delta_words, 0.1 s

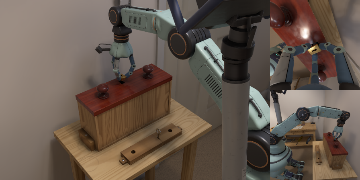R -66 709 1118, -3 99 -13, 36 13 92, 27, tips 0 -22 146, 19 11 146, -19 10 146. Base. Camera 1673, -1 58 82, 100 1 0

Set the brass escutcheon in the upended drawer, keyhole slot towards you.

R down 6 tipnear 3 ccw 1 tipleft 1 close 14t500507498i495498498m508493496
